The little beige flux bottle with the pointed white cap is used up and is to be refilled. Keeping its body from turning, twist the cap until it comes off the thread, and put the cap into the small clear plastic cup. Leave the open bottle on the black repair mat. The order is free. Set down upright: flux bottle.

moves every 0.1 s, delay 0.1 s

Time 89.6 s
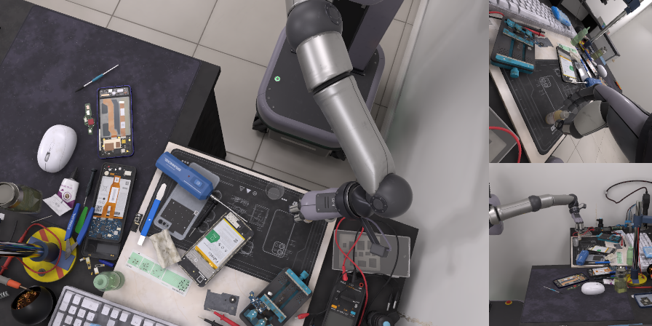C577 R528707272500600500400500503028t513519604i520560605m505560605r492534555e524652341

Rt500502500i500497500m500497500
Rt499503500i500495500m500495500
R501498501t499503501i500495500m500495500
Ri500495500m500495500
Rt500504500i500495500m500495500
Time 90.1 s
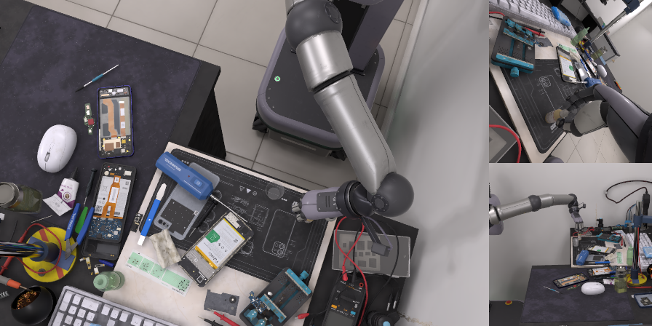C577 R529707272500600500400500503018t512523605i520554605m505554605r492534555e524651341

Rt500505500i500495500m500495500
Rt500506500i500495500m500495500
Rt500505500i500495500m500495500
Rt500502500i500494500m500495500
Rt500504499i499498499m500498499
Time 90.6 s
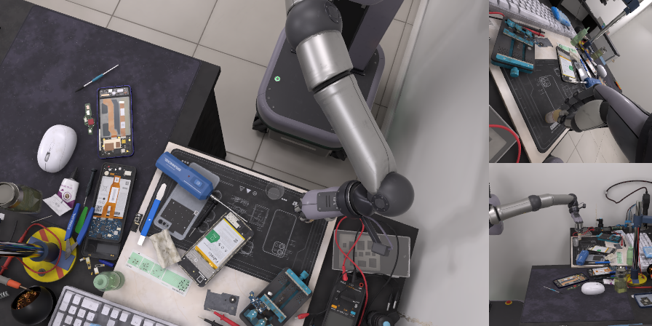C577 R529706272500600500400500503007t512528605i521548606m505548606r492534555e524651341

Rt501510497i498497498m500497498r500500498
Rt502515495i498496498m500496497
Ri499494498m500495497r500500497
Rt501514495i499492497m500494497
R500501501500497500500t501513496m500493497r500500498
